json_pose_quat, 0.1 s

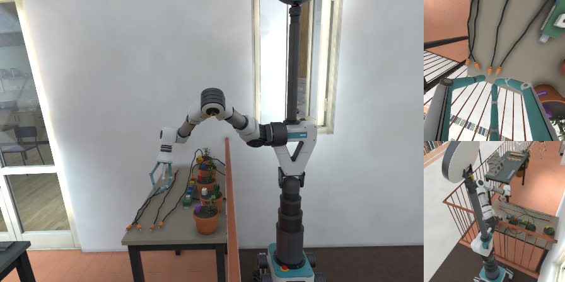R 184 -714 169, 35 -15 -92, 24 97 -6, 17, tips 0 -31 199, 6 3 200, -6 3 200. Base. Camera 1339 -369 746, -96 -6 -27, -4 100 -6
{"arm": {"position": [0.184, -0.714, 0.169], "rotation": [0.187, 0.115, 0.974, -0.055], "gripper": 0.017, "thumb": [0.000, -0.031, 0.199], "index": [0.006, 0.003, 0.200], "middle": [-0.006, 0.003, 0.200]}, "base": [0.000, 0.000, 0.000]}

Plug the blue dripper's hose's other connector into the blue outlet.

{"arm": {"position": [0.224, -0.709, 0.109], "rotation": [0.241, 0.071, 0.968, -0.029], "gripper": 0.016, "index": [0.006, 0.004, 0.200], "middle": [-0.005, 0.004, 0.200]}}
